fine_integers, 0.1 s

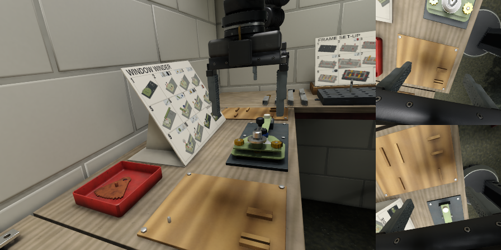R 484 -323 1033, 0 0 -100, -98 -20 0, 100. L 378 196 1033, 0 1 -100, -98 -20 0, 100. Base. Camera 236 549 1126, 59 -75 -29, -80 -59 -11
48448,-32285,103258,-24344,19818,36,10022,37765,19590,103271,-24341,19815,68,10019,0,0,0

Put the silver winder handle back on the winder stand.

done
